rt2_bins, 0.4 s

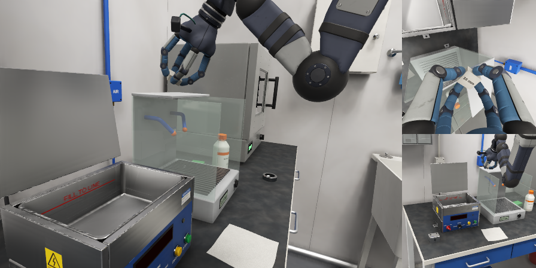R 425 58 402, 59 9 -81, 66 -64 41, 29, tips 0 -21 146, 20 0 146, 0 25 146, -25 0 146. Base. Camera -4 494 382, 60 -78 -21, -78 -62 5

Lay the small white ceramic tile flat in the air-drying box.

0 132 56 125 138 130 72 231 128 128 128 128 128 128 128 128 128 128 128 128 128 128 128
